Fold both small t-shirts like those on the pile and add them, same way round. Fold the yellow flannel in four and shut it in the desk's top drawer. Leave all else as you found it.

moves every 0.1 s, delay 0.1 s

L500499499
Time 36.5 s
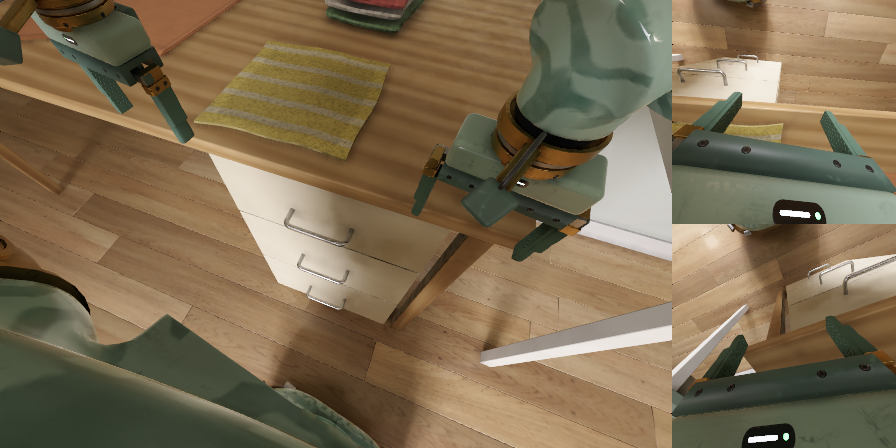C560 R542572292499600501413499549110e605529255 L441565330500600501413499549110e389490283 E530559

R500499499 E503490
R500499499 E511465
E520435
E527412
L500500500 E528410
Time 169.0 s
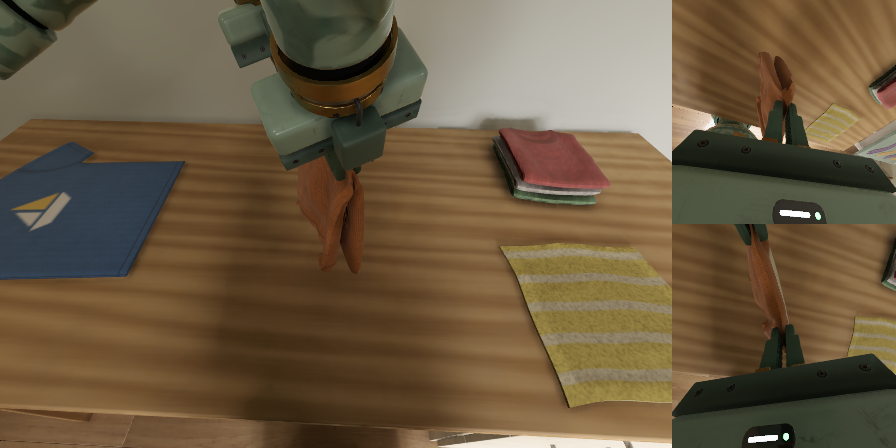C550 R507548311506591542590477536007e575494288 L495548338527596494591477535006e425520303 E503550

R514497506501486495500 L500497500501485495500e488506498
R513497507501486495500 L500497500501486495500
R512498507501486495500 L500497500501486495500
R512498507501486495500 L500498500501486495500
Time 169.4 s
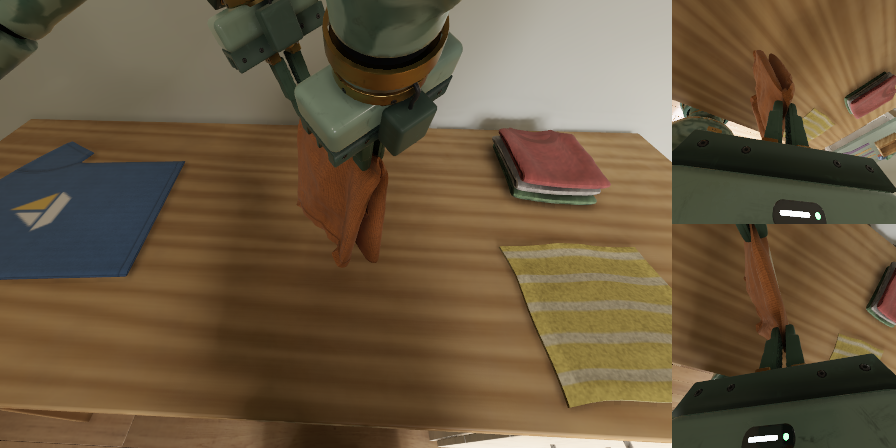C550 R513547315504589545579470553007e583493286 L496547339534594501579470553006e420521302 E503550

R510498507501486495500 L500498499501486495500
R509498507503486495500 L500498499503486495500
R508498508505486496500 L500498499505487496500
R508498509505487496500 L499498499505487496500
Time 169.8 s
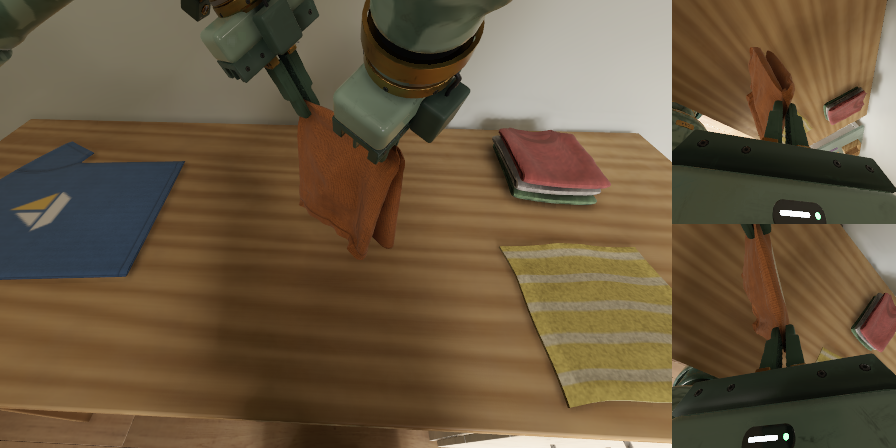C550 R517546318500588548564463567007e588494284 L496547339540591512564463567006e414522300 E503550

R507499509505487496500 L500499499505486496500
R507499510506486496500 L499499499506486496500
R507498510506486496500 L499499499506487497500
R507498510506487497500 L499498499505487497500
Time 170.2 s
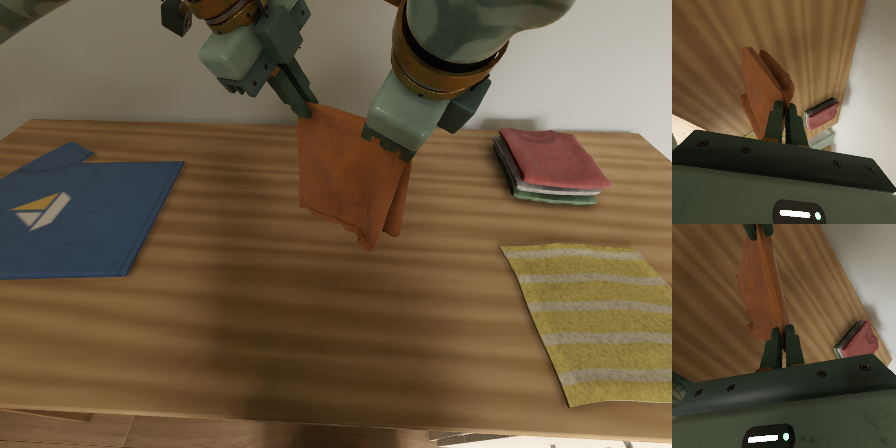C550 R520546323495583555547453575007e594495283 L495546339541587528547454575006e410523298 E503550

R506499511505487497500 L500499498505487496500
R506499512505486496500 L499499498506486496500
R505499512506486496500 L499499498506486496500
R505499512506487496500 L499499498505487497500
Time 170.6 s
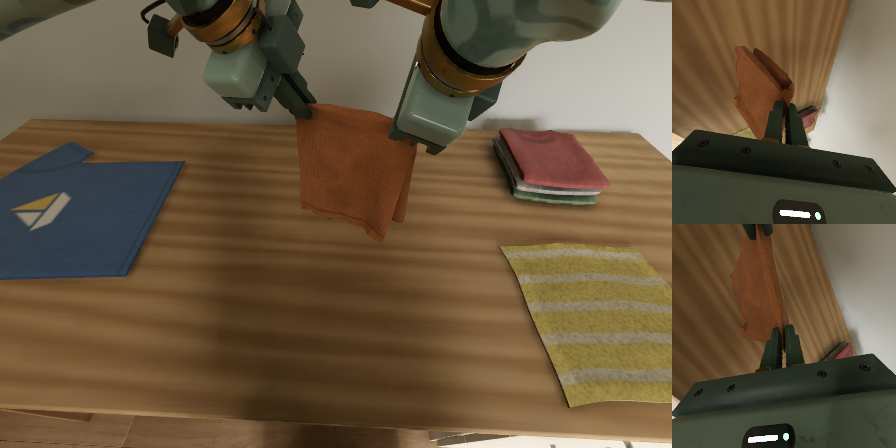C550 R523546328488579560529445578007e600497281 L495546338538582543529445578006e407522296 E503550

R504499513506487496500 L499500498505487497500
R503499514505487497500 L498499498506486496500
R503499512505487497500 L498499498505487496500
R502499507504492498500 L499499499503492498500
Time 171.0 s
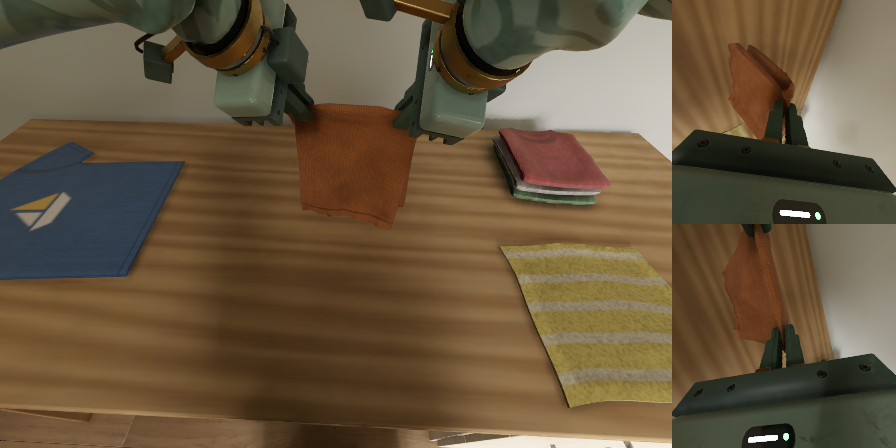C550 R524546334479575563511438578007e605501280 L495546338533575557510437577006e406519295 E503550

R501499502502497499500
hold
hold
hold
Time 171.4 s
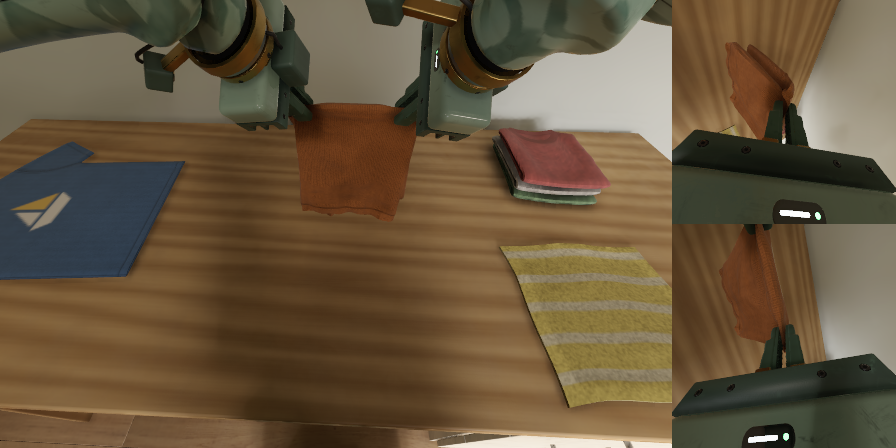C550 R524545335477573564506436576007e607502280 L495546338531574560506436577006e407518295 E503550

hold
hold
hold
hold
